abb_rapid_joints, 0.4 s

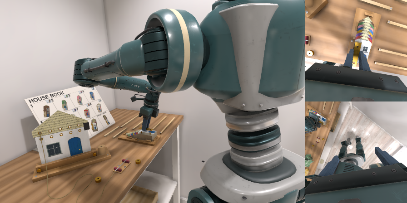R joints -16 142 65 120 -30 88 -112, 251 -131 477, 0 0 -100, 0 -100 0, 110. L joints 80 36 -106 107 -119 80 -56, 439 167 80, 19 20 -96, 71 -70 0, 17. Torso joints 477. Base. Camera -331 387 438, 91 -31 -27, -34 -94 -5
T_ROB_R: MoveAbsJ [-15.8,142.1,64.6,120.5,-30.0,88.4,-112.2], vmax, fine, tool0;
T_ROB_R: g_MoveTo 110.0;
T_ROB_L: MoveAbsJ [79.6,35.6,-106.2,107.0,-119.3,80.4,-56.0], vmax, fine, tool0;
T_ROB_L: g_MoveTo 17.1;
Set_torso [477.2];
Set_base [0.0,0.0,0.0];

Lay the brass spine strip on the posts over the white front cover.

T_ROB_L: MoveAbsJ [78.4,34.9,-107.0,106.0,-121.0,79.6,-55.4], vmax, fine, tool0;
T_ROB_L: g_MoveTo 9.9;
